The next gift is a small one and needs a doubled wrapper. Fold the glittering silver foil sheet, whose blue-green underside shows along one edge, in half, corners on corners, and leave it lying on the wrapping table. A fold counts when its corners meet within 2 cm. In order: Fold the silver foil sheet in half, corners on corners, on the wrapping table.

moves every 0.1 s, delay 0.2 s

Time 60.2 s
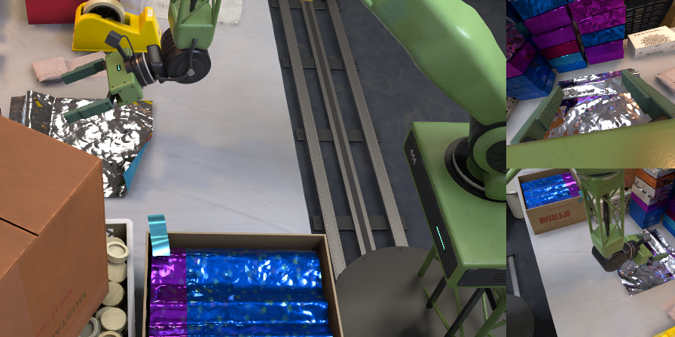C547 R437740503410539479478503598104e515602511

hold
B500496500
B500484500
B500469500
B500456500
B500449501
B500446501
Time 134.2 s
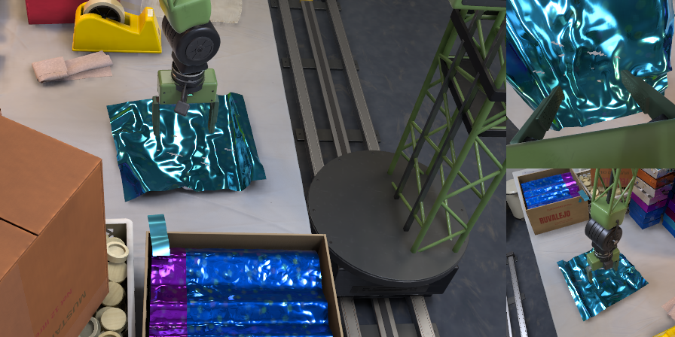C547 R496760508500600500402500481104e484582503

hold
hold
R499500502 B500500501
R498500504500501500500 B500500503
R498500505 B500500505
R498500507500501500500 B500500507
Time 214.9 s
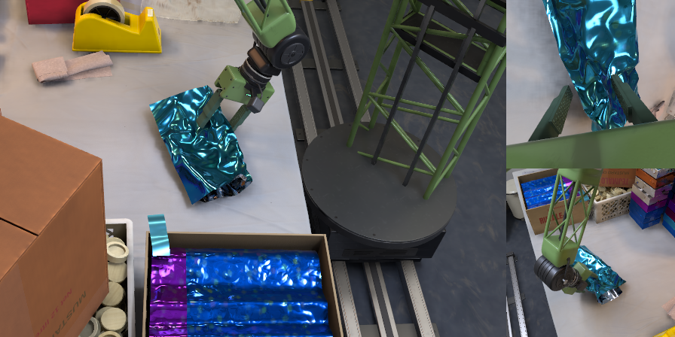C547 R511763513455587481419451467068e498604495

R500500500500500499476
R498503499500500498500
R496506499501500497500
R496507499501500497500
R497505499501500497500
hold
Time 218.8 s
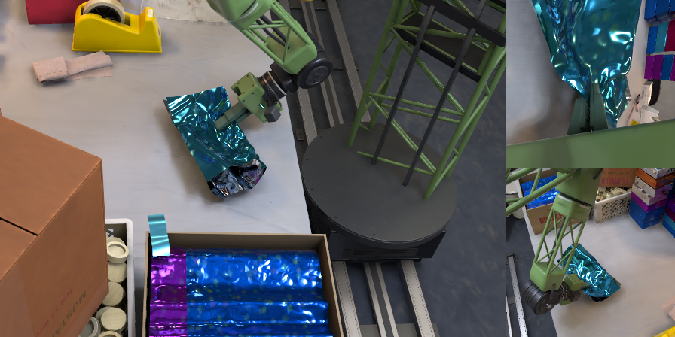C547 R511766513430565471440424475003e500632490

hold
hold
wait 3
R499498500501500497540
R498495499502500494540
R498491500503500491540
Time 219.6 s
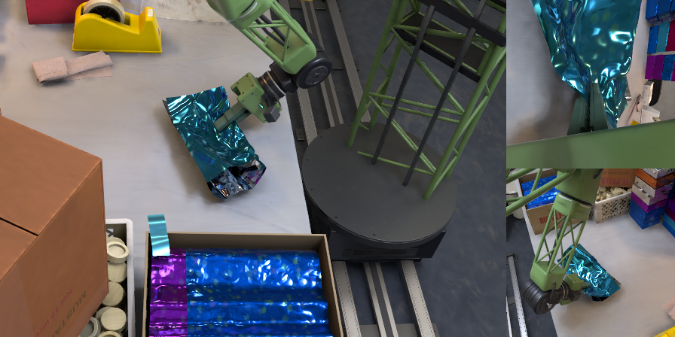C547 R511766513430565471440424475003e500632490

R502487501504500489530
R513478504504500488500
R523470507504500489500
R520467503505501487500
R512468496505502485500
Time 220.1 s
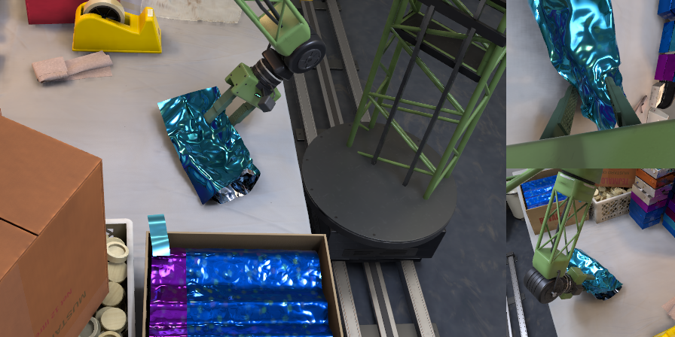C547 R513759514441577475429436471048e499614492

R503476488505502486500
R496486483505502488500
R493494482503501491500
R494497486502501494500
R496499493
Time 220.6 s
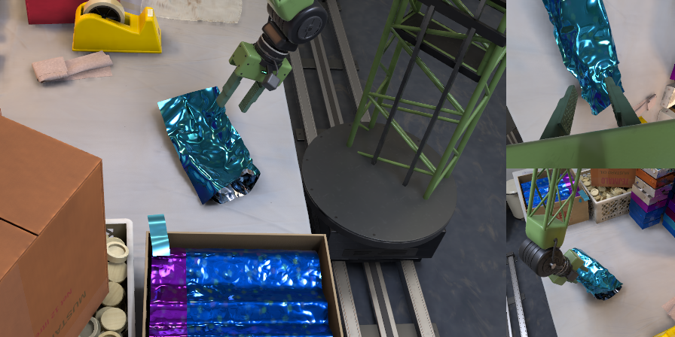C547 R518746511460590485415457468048e505583492

hold
R500500500
hold
R500501500500500499540
R498501498501499497540
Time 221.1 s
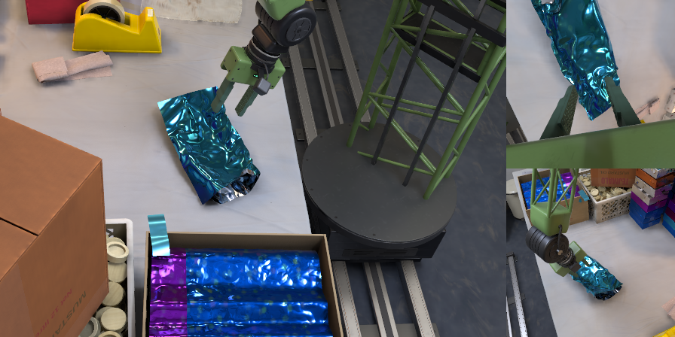C547 R516745507465593487413462468048e508577491

R495501495502499495540
R493502492503498492531
R492504490504497488500
R492506491505497486500
R492508492505497485500
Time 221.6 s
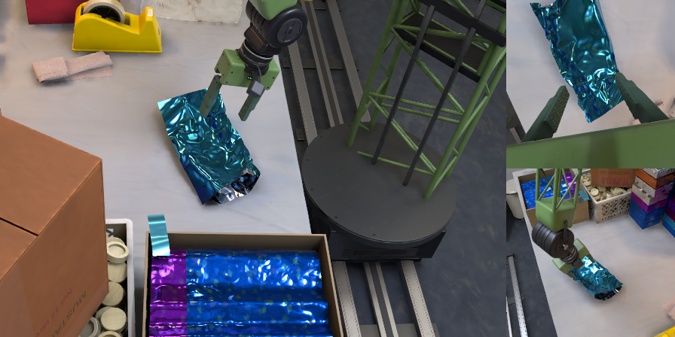C547 R515745505472595489411470466089e508574493

R492516494505498485500
R492524496505500487500
R496526498503500492500
R499521499501500497500
R500517500
